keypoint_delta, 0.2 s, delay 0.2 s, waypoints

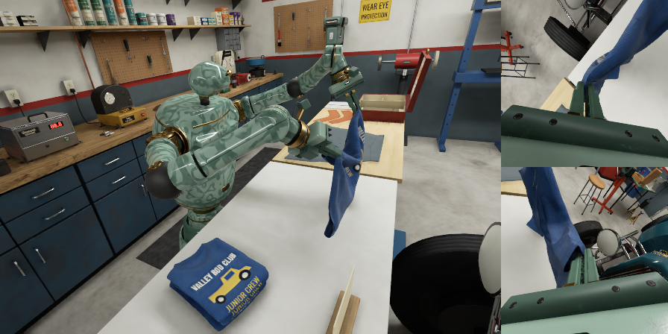R 206 293 626, 80 54 25, 58 -59 -56, 3. L 373 267 930, 41 88 -23, -91 42 0, 5. Base. Camera 631, -4 45 89, 100 8 0

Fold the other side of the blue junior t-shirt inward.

R511475490499506488494509495 L510491510524488493512487486 B500500500
